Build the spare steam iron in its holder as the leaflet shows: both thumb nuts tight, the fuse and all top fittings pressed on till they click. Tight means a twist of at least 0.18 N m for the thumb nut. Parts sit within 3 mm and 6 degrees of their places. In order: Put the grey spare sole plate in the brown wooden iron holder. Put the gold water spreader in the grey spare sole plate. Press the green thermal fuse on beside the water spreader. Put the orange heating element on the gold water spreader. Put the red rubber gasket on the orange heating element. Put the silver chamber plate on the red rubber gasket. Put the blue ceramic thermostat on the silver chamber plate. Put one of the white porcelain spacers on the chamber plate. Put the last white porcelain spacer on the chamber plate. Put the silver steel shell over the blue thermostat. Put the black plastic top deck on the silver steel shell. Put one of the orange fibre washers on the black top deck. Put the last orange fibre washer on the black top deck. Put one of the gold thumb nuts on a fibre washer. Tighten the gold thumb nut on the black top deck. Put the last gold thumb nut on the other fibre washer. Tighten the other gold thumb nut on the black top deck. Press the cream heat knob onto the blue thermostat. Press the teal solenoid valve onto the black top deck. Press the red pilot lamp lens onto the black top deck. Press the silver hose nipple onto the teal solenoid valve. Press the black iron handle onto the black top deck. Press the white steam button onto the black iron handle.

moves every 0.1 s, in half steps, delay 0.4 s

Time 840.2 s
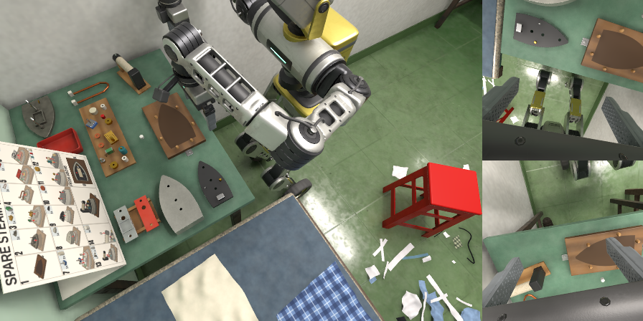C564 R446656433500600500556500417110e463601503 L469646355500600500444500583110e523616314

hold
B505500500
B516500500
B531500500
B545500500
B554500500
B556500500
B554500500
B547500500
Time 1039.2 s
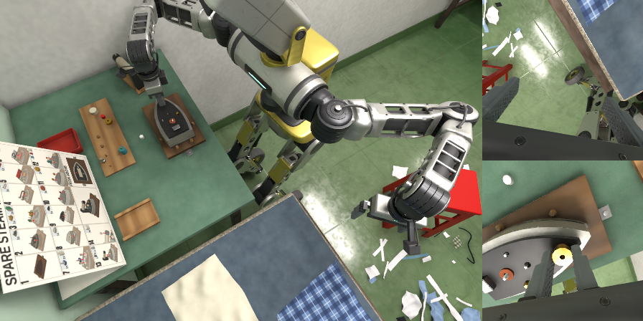C564 R425692400500600500479500598024e420649471 L585681291500600500404500529110e628644346

R497500500500602500500
R497500500500596500500
R499500501500560500500
R500500500500522500500
hold
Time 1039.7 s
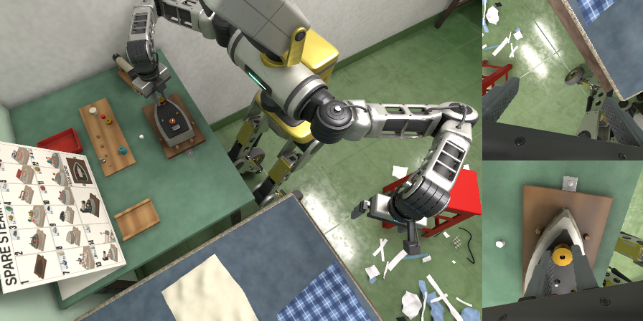C564 R425692399500600500569500572024e420648471 L585681291500600500404500529110e628645346

hold
R499500501500498500514
R499500501500498500505
hold
hold
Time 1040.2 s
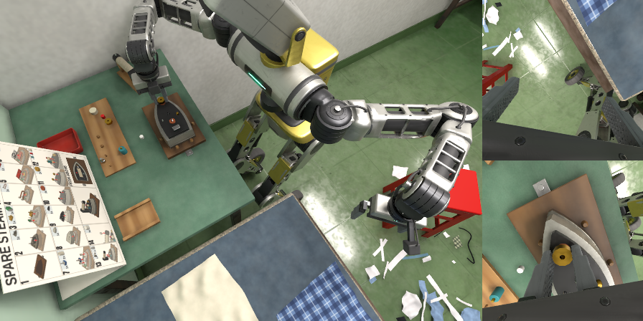C564 R425692399500600499594500533024e420649471 L585681291500600500404500529110e628645346

R501500499501494499500
R501500499500458500500
R500500500500418500500e500494503
R500500500500400500500
R500500500500396500500
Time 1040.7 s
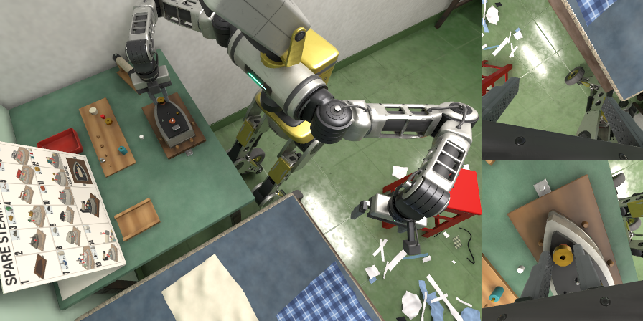C564 R424692399500600499594500534029e420649471 L585681291500600500404500529110e628645346

R500500500500396500500
R500500500500398500500
R500500500500398500500
R500500500499396501500
R500500500499396501500e501496504
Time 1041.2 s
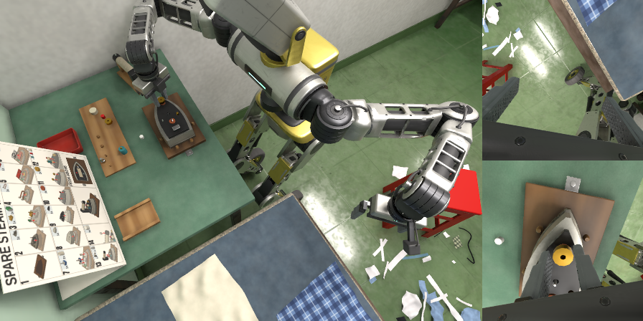C564 R425692399500600500549500587029e420648471 L585681291500600500404500529110e628644346

R500500500500398500500
R500500500500398500500
R500500500500396500500
R500500500500396500500
R500500500500396500500
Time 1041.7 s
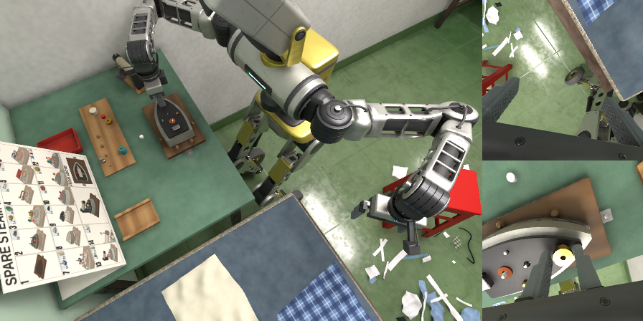C564 R425692399500600500455500589029e420649471 L585681291500600500404500529110e628644346

R500500500500398500500
R500500500500398500500e500494500
R500500500500396500500
R500498500500396500500
R500500500500398500500
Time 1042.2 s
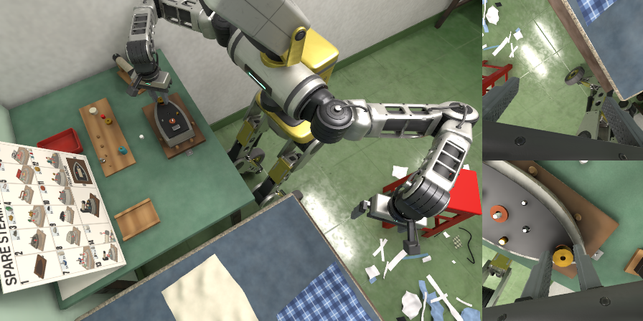C564 R425692399500600500401500512029e420649470 L585681291500600500404500529110e628644346

R500500500501398499500
R500500500501396499500
R500500500500396500500
R500500500500398500500
R500500500500398500500e500496500
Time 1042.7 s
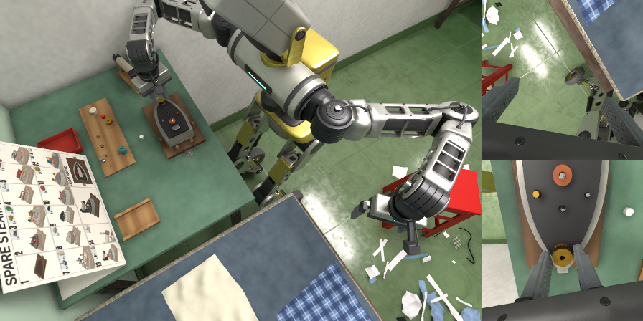C564 R425692399500600500434500425029e420649470 L585681291500600500404500529110e628644346

R500500500500396500500
R500500500500396500500
R500500500500398500500
R500500500500398500500
R500500500500396500500
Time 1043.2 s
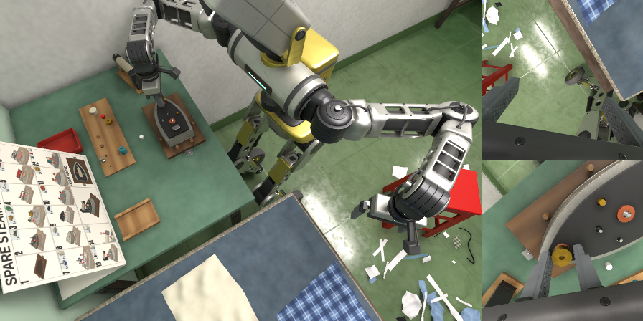C564 R425692399500600500526500403029e419649470 L585681291500600500404500529110e628644346

R500498500500404500500
R500498500500440500500
hold
hold
hold
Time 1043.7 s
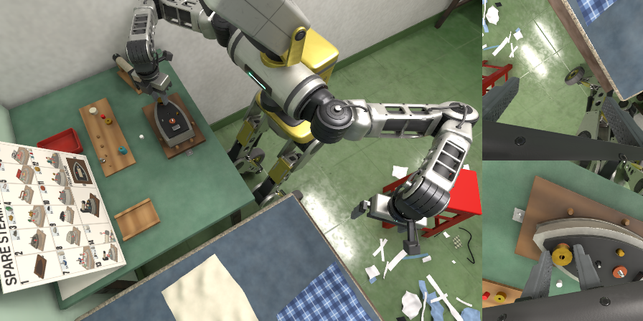C564 R425692399500600500595500468029e420650470 L585681291500600500404500529110e628644346

R500500500500500500471
hold
hold
hold
R500500500501524499500e499494499
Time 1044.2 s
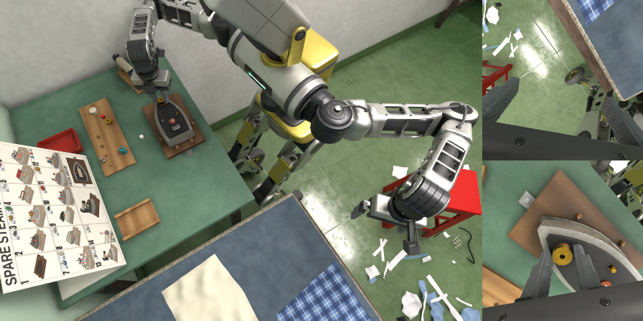C564 R425691399500600500600500494029e420650470 L585681291500600500404500529110e628644346

R500502500501564499500
R500502500500592500500
R500502500500602500500
R500502500500604500500
R500502500500604500500
R500502500500604500500e500494497
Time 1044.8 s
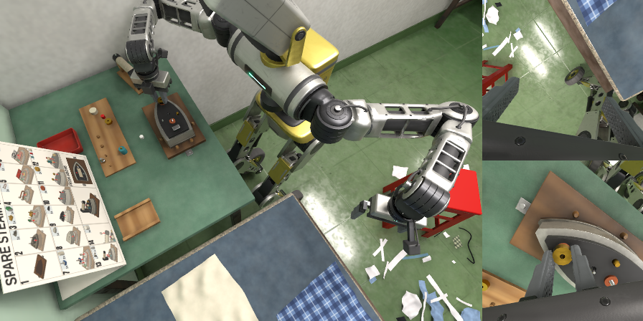C564 R425691399500600500598500480023e419650470 L585681291500600500404500529110e628644346

R500502500500602500500
R501502499500602500500
R501502499500604500500
R501502499500604500500
R501502499500602500500
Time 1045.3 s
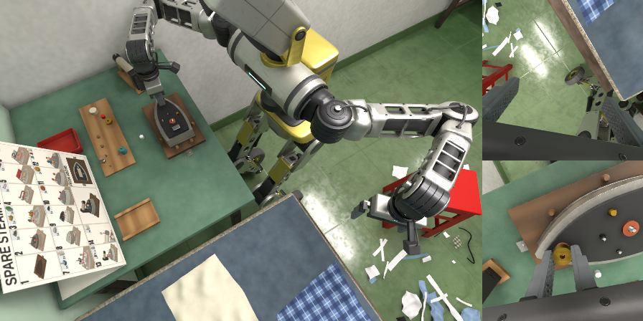C564 R424691399500600500539500408023e420649470 L585681291500600500404500529110e628644346

R501502499500602500500e500494500
R501502499500604500500
R500502497500604500500
R500502497500602500500
R500502497500602500500
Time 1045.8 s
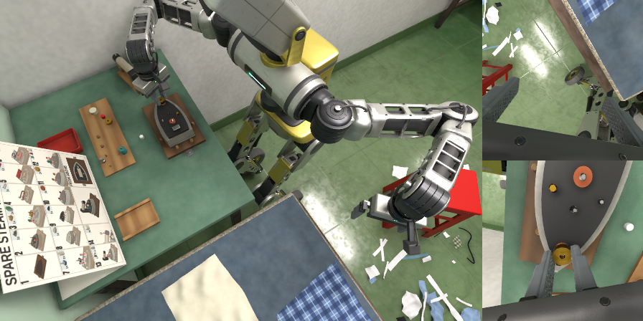C564 R424691400500600500438500422023e420649471 L585681291500600500404500529110e628644346

R500502497500604500500
R500502497500604500500
R500502497500602500500
R500502497500602500500e499492499
R499502499500604500500
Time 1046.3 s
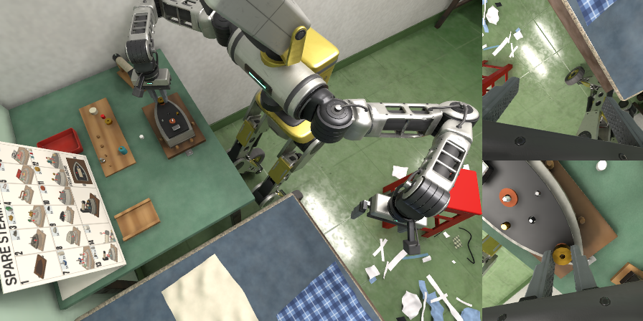C564 R425692400500600500400500508023e420649471 L585681291500600500404500529110e628644346

R499502499500604500500
R499502499501604501500
R499502499501602501500
R499502499500602500500
R499502499500604500500
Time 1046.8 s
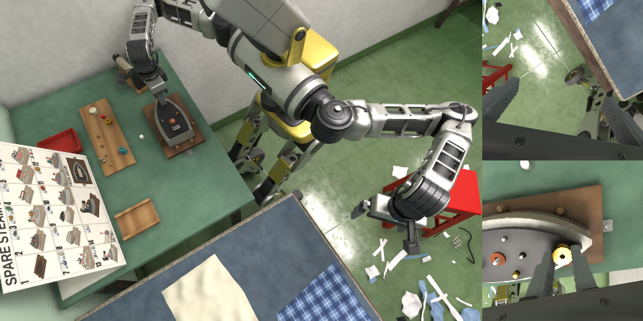C564 R425692400500600500451500587023e420648471 L585681291500600500404500529110e628645346

R499502499500604500500
R499502499500604500500e500494503
R497502500500604500500
R497502500500580500500
R499502501500538500500
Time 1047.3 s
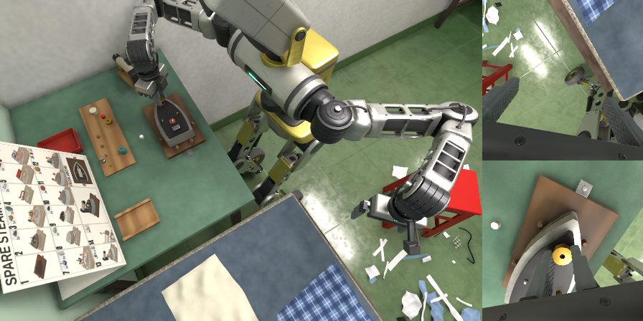C564 R425692399500600500545500589023e420649471 L585681291500600500404500529110e628644346

hold
hold
hold
hold
R500502500501500499514
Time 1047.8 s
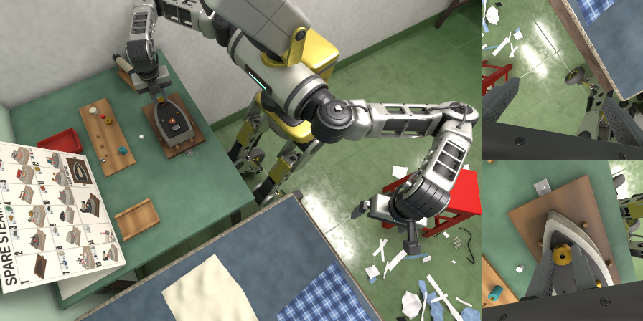C564 R425692399500600499594500534023e420648471 L585681291500600500404500529110e628644346

R500502500501500499506
hold
hold
R500500500500484500500
R500500500499444501500
R500500500499410501500
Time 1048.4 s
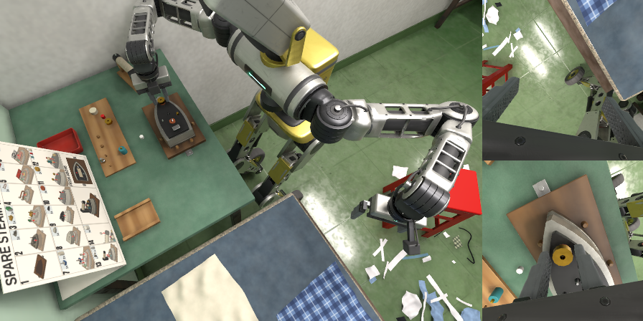C564 R425692399501600500594499533029e420648471 L585681291500600500404500529110e628644346

R500500500500398500500
R500500500500396500500
R500498500500396500500
R500498500500398500500e499492499
R500500500500398500500
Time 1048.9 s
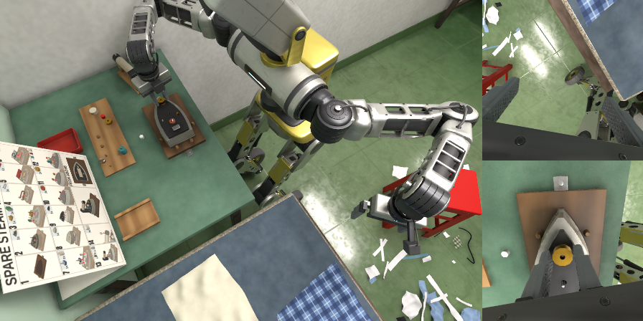C564 R425692399500600500568500573029e420648471 L585681291500600500404500529110e628644346

R500500500500398500500
R500500500500396500500
R499500499500396500500
R500500500500398500500
R500500500500398500500
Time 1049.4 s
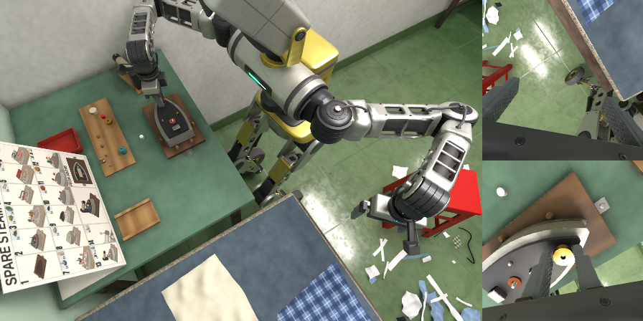C564 R425692399500600500477500597029e420648471 L585681291500600500404500529110e628644346

R500500500500396500500
R500500500499396499500
R500500500499398499500e501496501
R499500501500398500500
R500500500500396500500
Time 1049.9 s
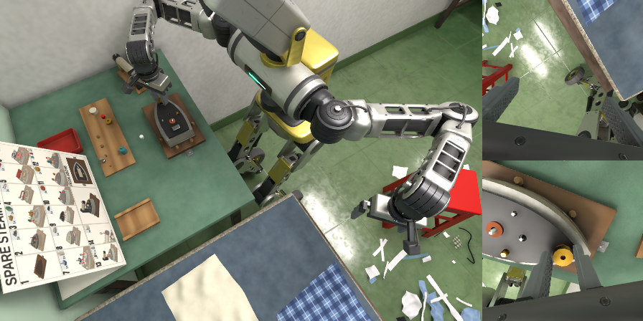C564 R425692399500600501406500535029e419649470 L585681291500600500404500529110e628644346

R500500500500396500500
R500500500500398500500
R500500500500398500500
R500500500500396500500e500496500
R500500500500396500500
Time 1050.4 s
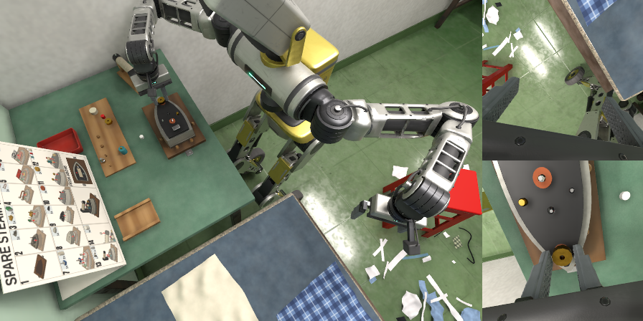C564 R424692399500600500419500442029e419649470 L585681291500600500404500529110e628644346

R500498500499398499500
R500500500501398499500
R500500500500396500500
R500500500500396500500
R500500500500398500500
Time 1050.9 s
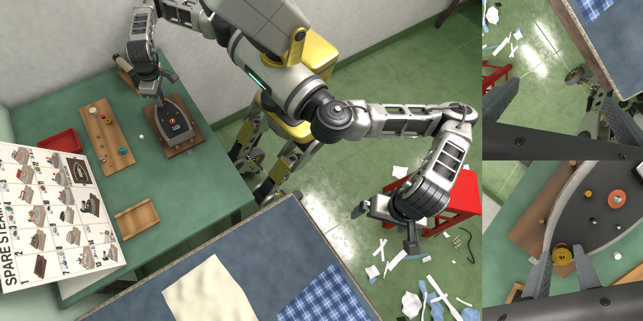C564 R424692399500600500503500400029e419649470 L585681291500600500404500529110e628645346

R500500500500398500500e500494500
R500500500500396500500
R500500500500412500500
R500500500500454500500
hold
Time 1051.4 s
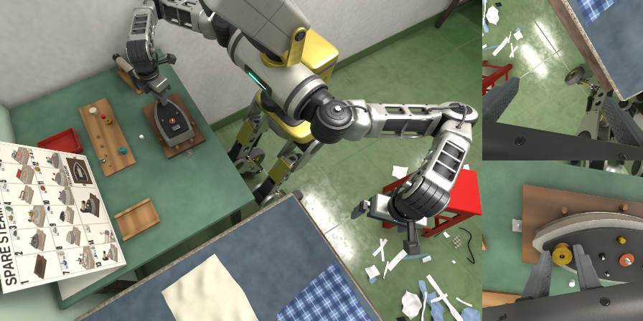C564 R424692399500600500584500446029e419650470 L585681291500600500404500529110e628644346

hold
R500500500500500500471
hold
hold
hold
R500500500500504500500
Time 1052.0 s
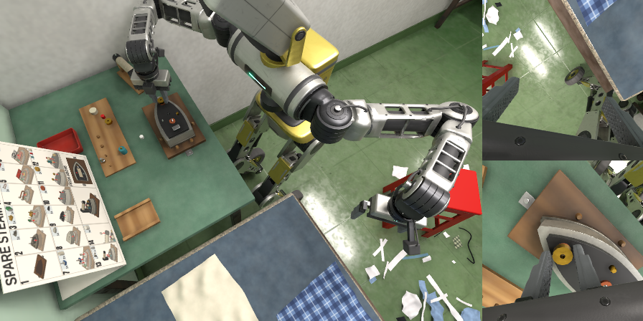C564 R424691399500600500600500494029e420650470 L585681291500600500404500529110e628644346

R500500500500536500500
R500500500500576500500
R500500500500598500500
R500500500500602500500
R500500500500602500500
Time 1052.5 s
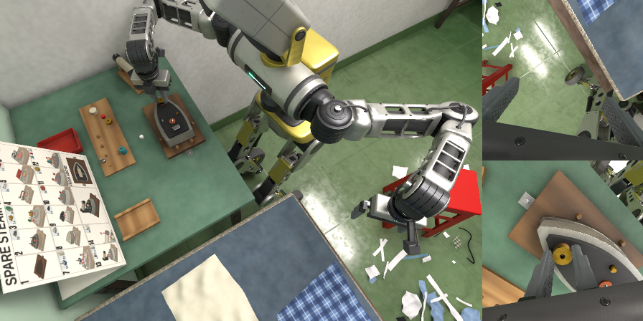C564 R425691399500600500600500493024e420650470 L585681291500600500404500529110e628644346

R500500500500602500500e500494497
R500500500500604500500
R501500499500604500500
R501500499500604500500
R501500499500602500500
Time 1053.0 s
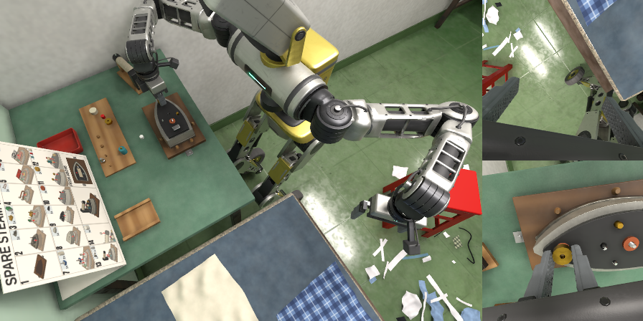C564 R424692399500600500560500420024e420650470 L585681291500600500404500529110e628644346

R501500499500602500500
R501500499500604500500e499494496
R501500499500604500500
R501500499500602500500
R500500497500602500500
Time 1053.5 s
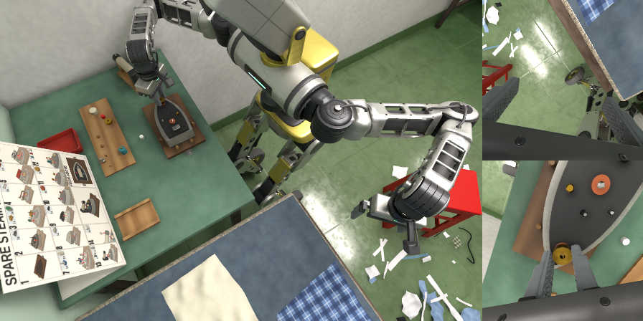C564 R424692400500600500458500409024e420649471 L585681291500600500404500529110e628644346

R500500497500604500500
R500500497500604500500
R500502497500602500500
R500502497500602500500e500494503
R500502497500604500500
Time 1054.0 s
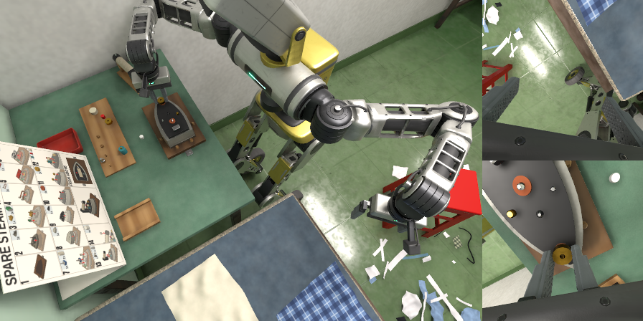C564 R425692400500600500401500485024e420649470 L585681291500600500404500529110e628644346

R499502499499604501500
R499502499499604501500
R499502499500604500500
R499502499500602500500
R499502499500602500500
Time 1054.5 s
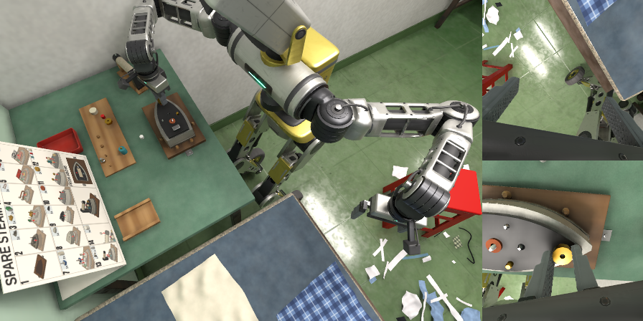C564 R425692400500600500425500567024e420648470 L585681291500600500404500529110e628644346

R499502499500604500500e500494503
R499502499500604500500
R499502499501604501500
R499502499501604501500
R499502499500600500500
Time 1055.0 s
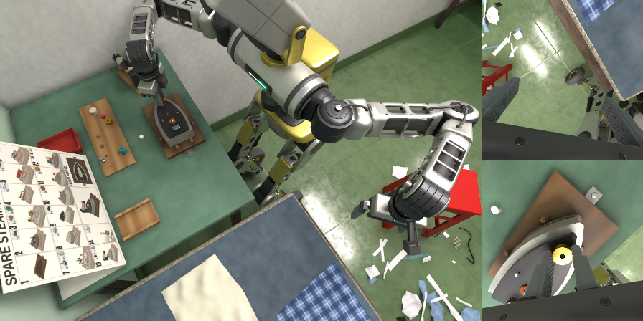C564 R425692399500600500523500597024e420649471 L585681291500600500404500529110e628644346

R500502500500568500500
R500502500500526500500
hold
R500502500500500500500
R500502500500500500514
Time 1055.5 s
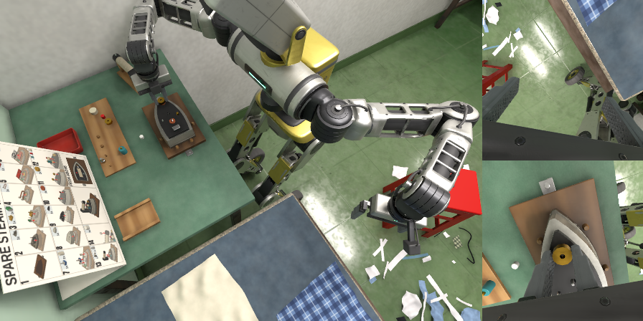C564 R425692399500600500592500539024e420648470 L585681291500600500404500529110e628644346

R500502500500500500505
R500500500500498500500
R500500500500464500500
R500500500500422500500
R500500500500402500500
R500500500500398500500e500496503
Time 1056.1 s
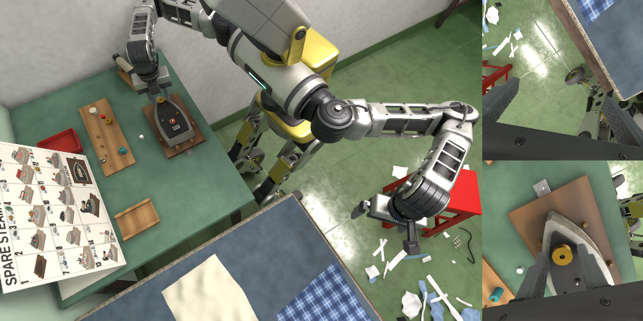C564 R425692399500600500594500533036e420648470 L585681291500600500404500529110e628644346

R500500500500398500500
R500498500500398500500
R500500500500396500500
R500500500500396500500
R500500500500396500500
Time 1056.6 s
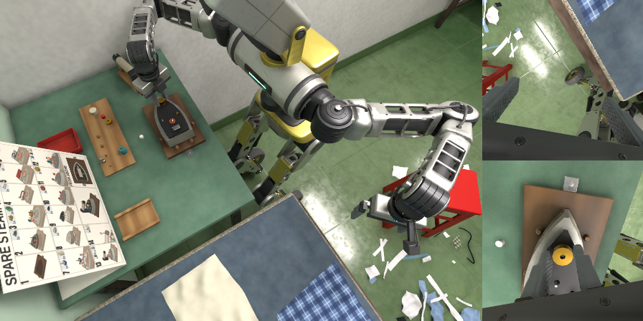C564 R425692399500600500553500585029e420648470 L585681291500600500404500529110e628644346

R500500500500398500500
R500500500500398500500e500494500
R500500500500396500500
R500500500500396500500
R499500501500398500500
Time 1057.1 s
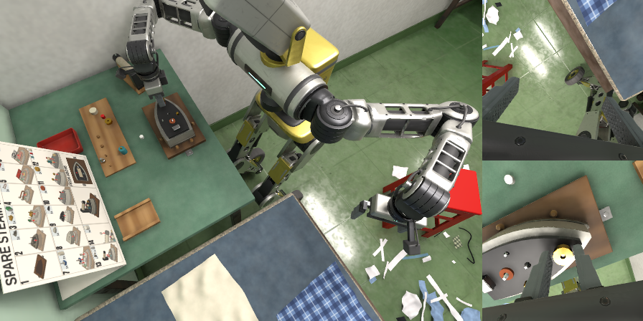C564 R425692399500600500458500591029e420649470 L585681291500600500404500529110e628644346

R500500500500398500500
R500500500501396499500
R500500500500396500500
R500500500499398499500
R500500500500398500500e500494500
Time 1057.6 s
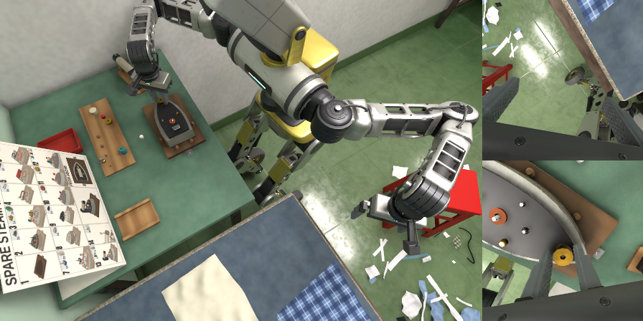C564 R425692399500600500403500526029e420649470 L585681291500600500404500529110e628644346

R500500500500396500500
R500500500500396500500
R500500500500398500500
R500500500500398500500
R500500500500396500500
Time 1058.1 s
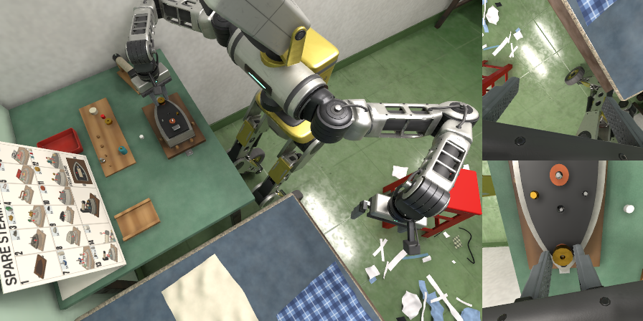C564 R425692399500600500431500427029e420649470 L585681291500600500404500529110e628644346

R500502500500396500500
R500502500500396500500
R500500500500398500500e500496500
R500500500500398500500
R499500499500396500500
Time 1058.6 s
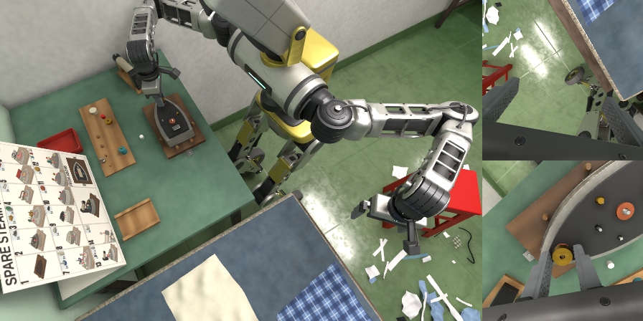C564 R425692399500600500512500401029e420650471 L585681291500600500404500529110e628644346

R500502500500400500500
R500502500500432500500
R500500500
R500500500501496501500
hold
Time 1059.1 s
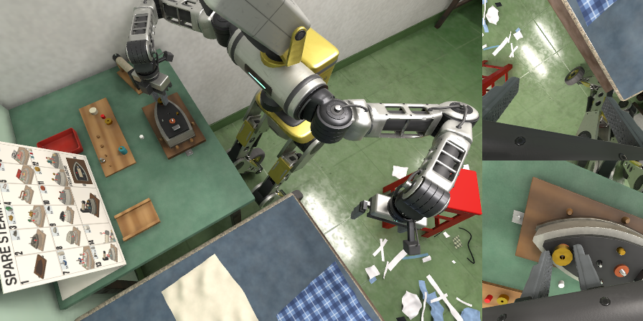C564 R424692399500600500593500464029e420650471 L585681291500600500404500529110e628644346

R500500500500500500493
hold
R500498500500500500493
hold
R500500500500502500493
